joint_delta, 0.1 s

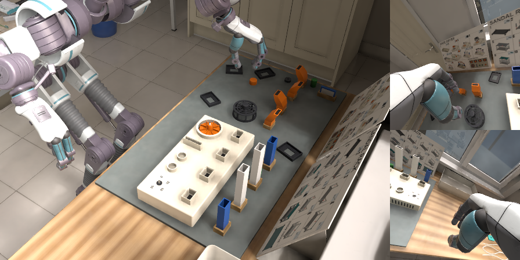R joints 149 106 -87 130 -101 85 -142, 501 -544 234, 0 0 -100, 96 -26 0, 28, tips 21 34 153, 29 82 154, 6 83 154. L joints 145 36 -92 114 72 -108 109, 718 100 255, 3 1 -100, -79 -62 -3, 35, tips 21 -30 153, 33 -85 154, 9 -86 154. Torso joints 291. Base. Camera 1240 -1024 1077, -40 62 -68, 83 55 1

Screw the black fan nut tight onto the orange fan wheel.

R499499499500499500501499t501499500i500500500m500501500 L539516448481531492555501t500500500i500500500m500500500 B500500500
